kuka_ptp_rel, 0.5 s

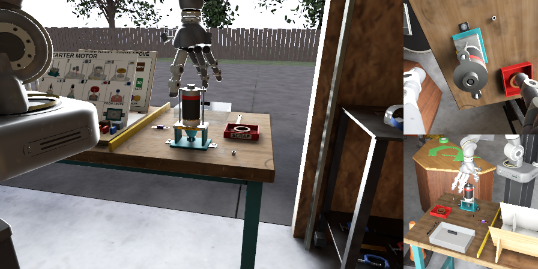R joints 25 13 19 116 -22 61 -20, 509 -59 192, 0 0 -100, 100 2 0, 147, tips 0 -86 177, 30 124 157, 0 84 178, -30 125 157. Torso joints 786. Base. Camera -167 -529 329, 79 50 -34, 54 -84 1

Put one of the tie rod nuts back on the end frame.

PTP_REL {A1 -0.22, A2 -1.96, A3 0.02, A4 -1.76, A5 -0.32, A6 4.17, A7 -0.75}
GRIP(111.6)
SET_thumb({thumb_x 0.0, thumb_y 9.6, thumb_z 0.2})
SET_middle({middle_x 0.0, middle_y -16.7, middle_z 0.1})
